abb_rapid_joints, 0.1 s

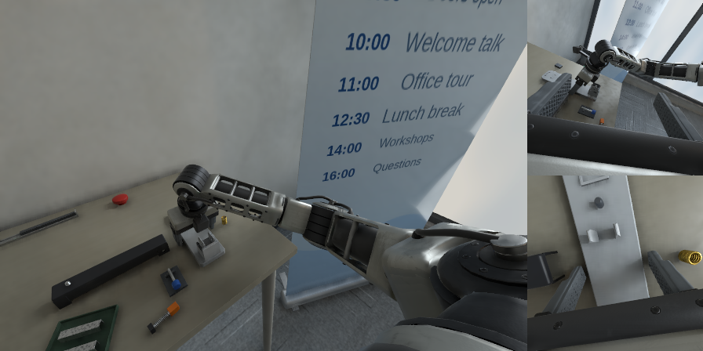R joints 51 27 -49 87 -138 92 39, 550 -161 769, 31 1 -95, 3 -100 0, 84. L joints 36 39 -8 111 -67 75 -28, 425 119 1042, 11 -98 -19, -98 -14 17, 110. Torso joints 311. Base. Camera 110 -56 1207, 67 -53 -52, -62 -78 0
T_ROB_R: MoveAbsJ [51.0,26.8,-49.5,87.4,-138.2,91.6,39.5], vmax, fine, tool0;
T_ROB_R: g_MoveTo 83.9;
T_ROB_L: MoveAbsJ [36.3,38.5,-8.4,110.6,-67.3,75.1,-28.0], vmax, fine, tool0;
T_ROB_L: g_MoveTo 110.0;
Set_torso [311.4];
Set_base [0.0,0.0,0.0];

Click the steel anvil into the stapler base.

T_ROB_R: MoveAbsJ [51.7,26.9,-49.2,88.0,-137.6,92.8,39.6], vmax, fine, tool0;
